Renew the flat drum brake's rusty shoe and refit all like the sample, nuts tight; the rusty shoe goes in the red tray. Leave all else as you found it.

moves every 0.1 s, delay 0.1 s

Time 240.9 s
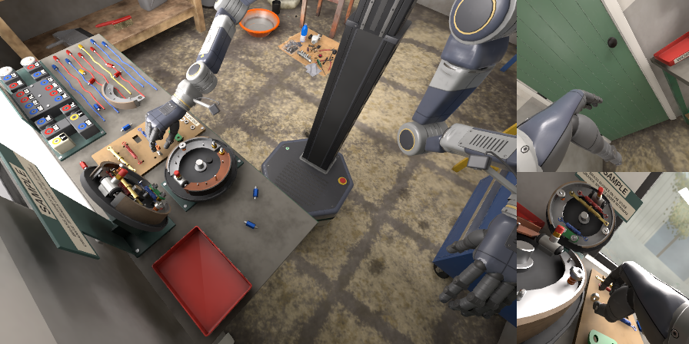C562 R431651352466587464439451438012t515527624i515567626m507542573r490541565l479539559e481608463 L593619262483596476556529577096t515512623i521394624m504394625r487393622l472396602e614630348

R499491499508500493500m500501501
R499491499510500491500
R499490499510500490500
R500490499509500490500
R501492499508500492500e475463485
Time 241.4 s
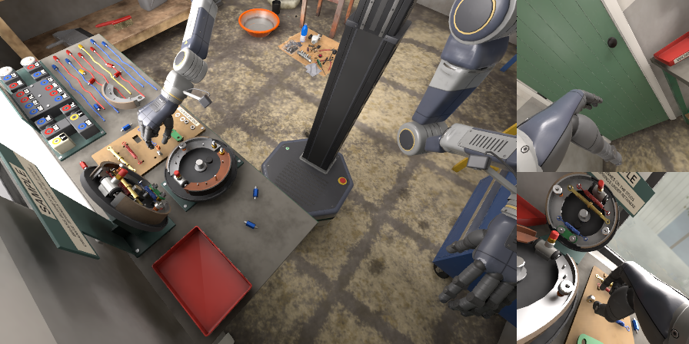C562 R430647352478595478434469432013t515527624i515567626m507543574r490540566l478539559e463589459 L593619262483596476556529577096t515512623i521394624m504394625r487393622l472396602e614630348

R500493499506500494500
R500495500505500495500
R500496500503500497500
R501498500501500498500
R501499501
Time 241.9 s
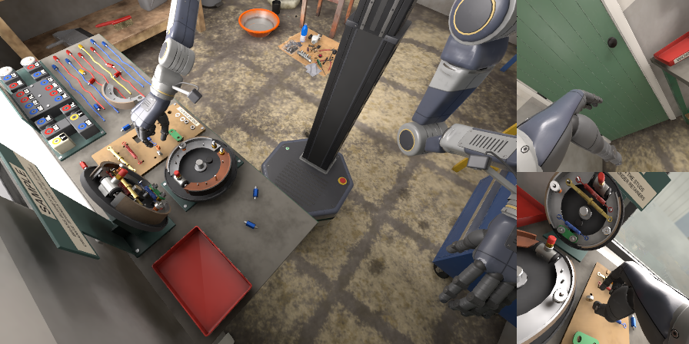C562 R430644352489599489431484429013t515527624i515567626m507543574r490540566l478539559e454575453 L593619262483596476556529577096t515512623i521394624m504394625r487393622l472396602e614630348

hold
hold
hold
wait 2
R500506499502496499500
R498513498504493497500
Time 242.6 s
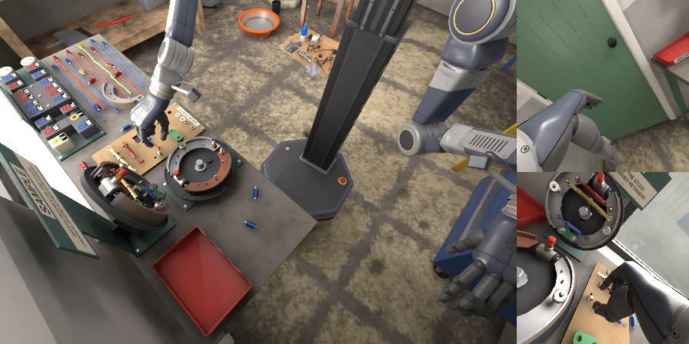C562 R431644352490599489432485428013t515527624i515567626m507543574r490540566l478539559e454574453 L593619262483596476556529577096t515512623i521394624m504394625r487393622l472396602e614630348

R498514498504493497500
R498512498503495498500
R500512499501497499500e497498492
R501512500e499504495
R501510502e501507499
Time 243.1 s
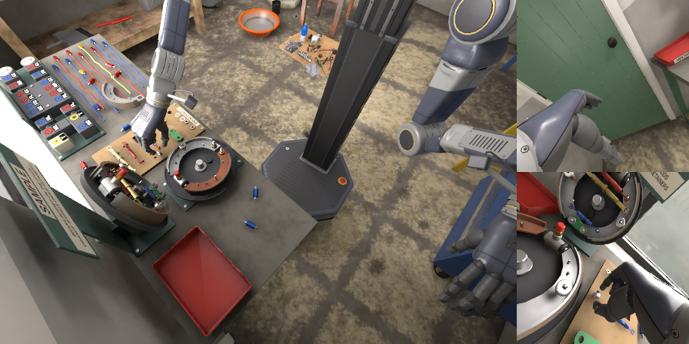C562 R430652351495600494439492422013t515527624i515567626m507544574r490540566l478539559e451571447 L593619262483596476556529577096t515512623i521394624m504394625r487393622l472396602e614630348

R502507502e502507501
R502503503e502505502
R503501504
R503499504
R503498503
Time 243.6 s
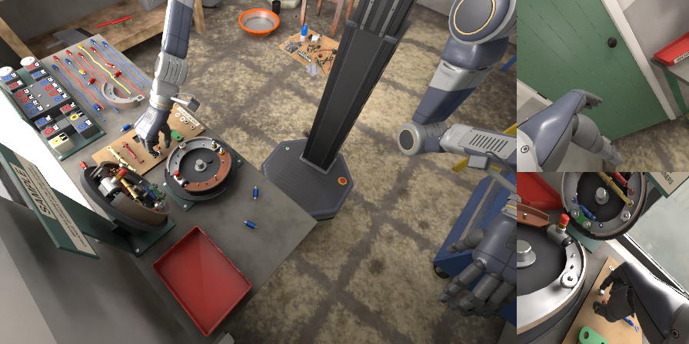C562 R430655352495600494438492422013t515527624i515567626m507544574r490540566l478539559e452574448 L593619262483596476556529577096t515512623i521394624m504394625r487393622l472396602e614630348

R503498503
R503498503
R503498503
R503497503
R502493502501501499500
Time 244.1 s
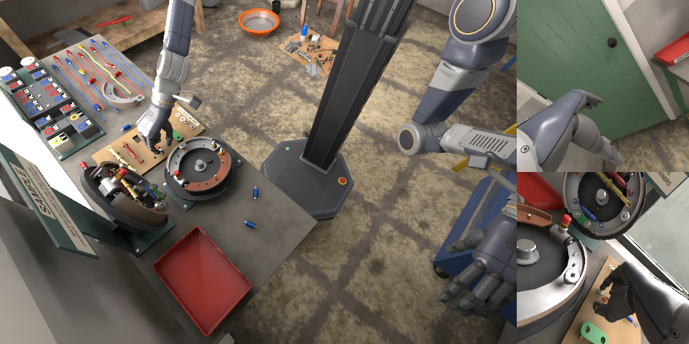C562 R432654353495600494438492422013t515527624i515567626m507544574r490540566l478539559e453574450 L593619262483596476556529577096t515512623i521394624m504394625r487393622l472396602e614630348

R501488501501502499500
R500483500502504498500
R500480500504506497500
R501482499504506497500
R501486500503504498500e496486493
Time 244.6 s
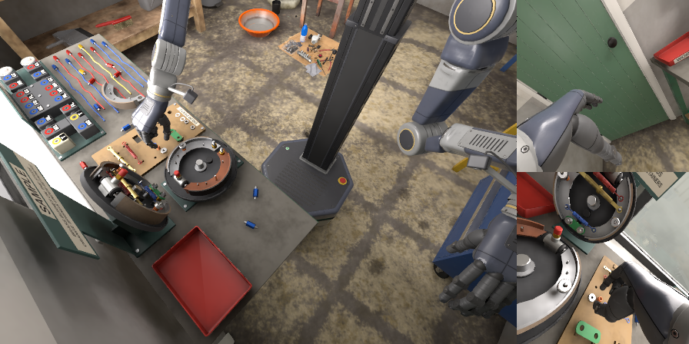C562 R432646354498600498433497426013t515527624i515567626m507544574r490540566l478539559e451568449 L593619262483596476556529577096t515512623i521394624m504394625r487393622l472396602e614630348

R501493501501502499500e497489494
Re499497498
hold
hold
R501499500
hold
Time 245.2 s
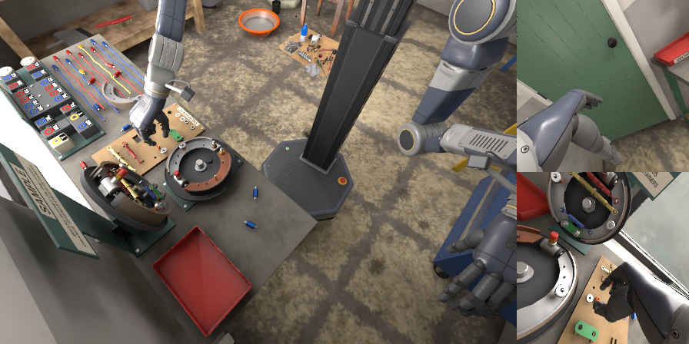C562 R432644354499600500431499428013t515527624i515567626m507544574r490540566l478539559e450564447 L593619262483596476556529577096t515512623i521394624m504394625r487393622l472396602e614630348

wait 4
R501499501
hold
hold
hold
Rt500496501i501505501m499500504
Rt500484502i500518501m499503520
Rt500471501i505530500m497522542
Rt500467498i504529498m497554545
Rt500475497i508522497m499554530
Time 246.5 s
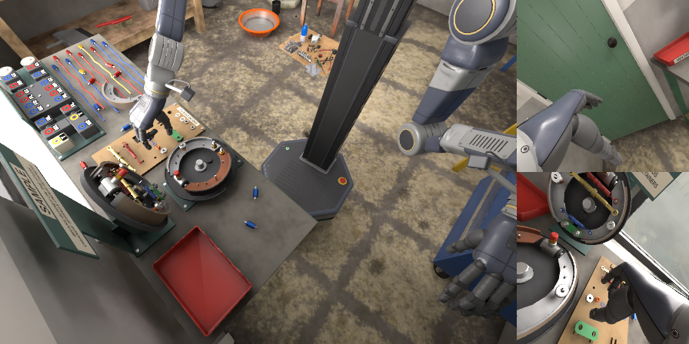C562 R432644354499600500431499428050t515507626i517590627m504553606r490540566l478539559e450564447 L593619262483596476556529577096t515512623i521394624m504394625r487393622l472396602e614630348

Rm503541509
Rm503519500
hold
hold
R504490498t500510501i500494501m500493500
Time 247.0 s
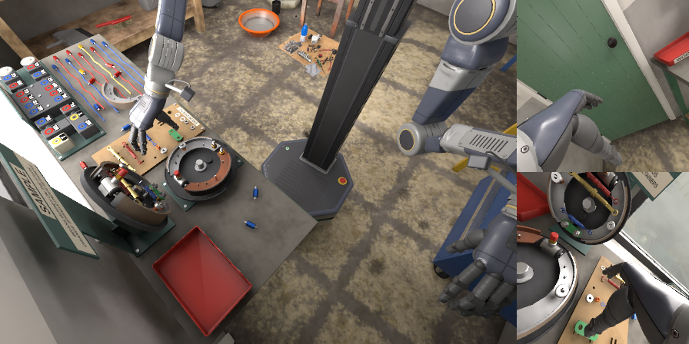C562 R432644354499600500431499428096t515488623i524606624m506606625r490540566l478539559e450564447 L593619262483596476556529577096t515512623i521394624m504394625r487393622l472396602e614630348

R509480495t500516501i500488501m500488500
R516479490500503500500t500515501i500487501m500488500
R521484486500506499500t500512500i500488500m500488500e495496483
R517491488500510500500t500513500i500488500m500488500
R511495493500515500500t500512500i500489500m500488500
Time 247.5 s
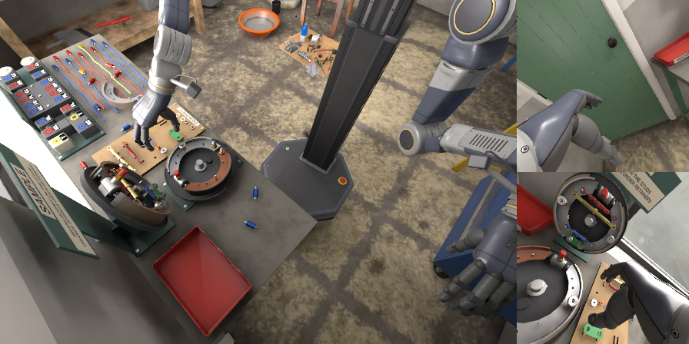C562 R439636349500600500426500432069t515506624i523590626m506591625r490540566l478539559e449561444 L593619262483596476556530577096t515512623i521394624m504394625r487393622l472396602e614630348

R510497494500518500500t500506500i500489500m500488500
R510498494501518500500t500503500i500495500m500495500
R511498493500518500500t500498500i500499500
R512499493500518500500t500504500i500499500m500499500e498506471
R514499491500518500500t500502500i500498500m500498500
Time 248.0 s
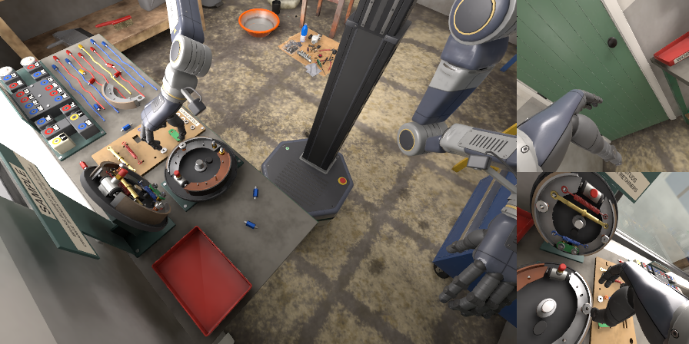C562 R444635345500600500408500460050t515514624i523579626m506579625r490540566l478539559e447566432 L593619262483596476556529577096t515512623i521394624m504394625r487393622l472396602e614630348

R516499489500518500500t500503500
R517499489501518500500t500499500i500499500
R518499488501517500500t500499500
R518500488500517500500t500499500e507508464
R518500488500518500500t500501500e509508464
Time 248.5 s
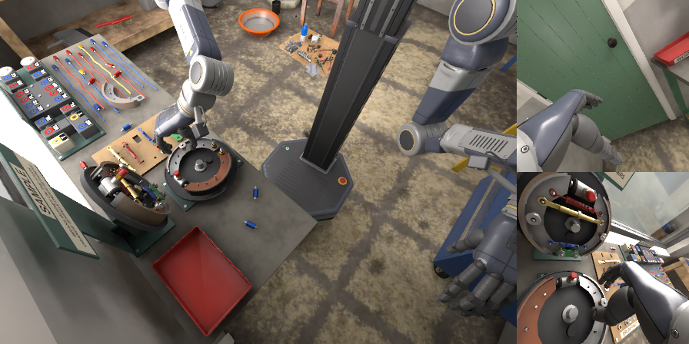C562 R453634339500600500400500493046t515516624i523577626m506577625r490540566l478539559e449571414 L593619262483596476556529577096t515512623i521394624m504394625r487393622l472396602e614630348

R518499488500518500500t500501500e511508464
R519500488500518500500e512509467
R517500489500518500500e513507469
R516500490500518500500e513501470
R515500491500518500500e513496471
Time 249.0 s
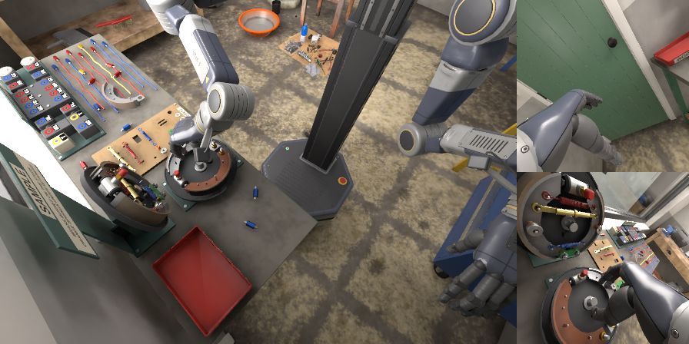C562 R462635332500600500404500527045t515517624i523577626m506577625r490540566l478539559e455575396 L593619261483596476556529577096t515512623i521394624m504394625r487393622l472396602e614630348

R513500492500517500500e512493474
R511500493500517500500e512492476
R510501494500518500500e512492478
R509502495500518500500e511492481
R508502495500516500500e511492482
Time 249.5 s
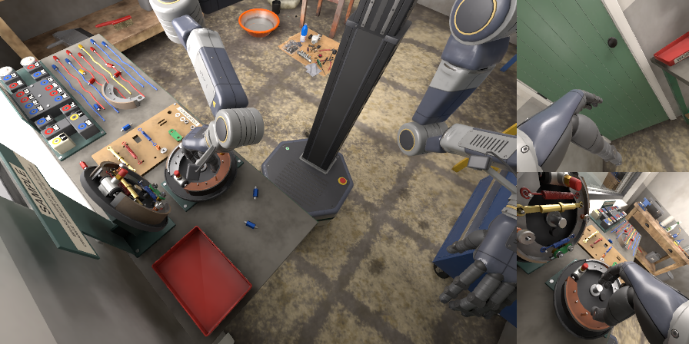C562 R469635328500600500418500558045t515517624i523577626m506577625r490540566l478539559e461572383 L593619261483596476556529577096t515512623i521394624m504394625r487393622l472396602e614630348

R513505492500511500500e513493482
R518509489500506500500 L500499501
R516514490
R510517494
R504515498
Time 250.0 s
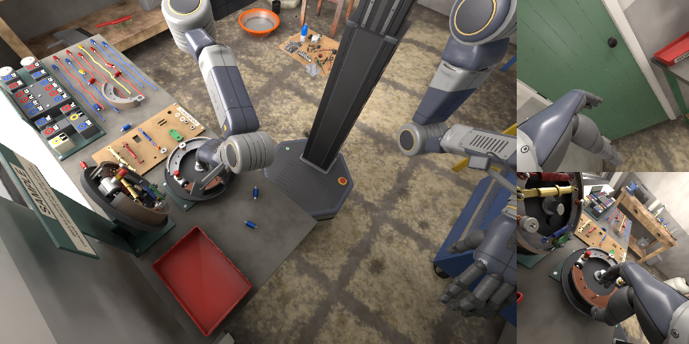C562 R476641323500600501428499569045t515517624i523577626m506577625r490540566l478539559e469571373 L593619261483596476556529577096t515512623i521394624m504394625r487393622l472396602e614630348

R501512500
R500510502
R500509502
R500505501
hold
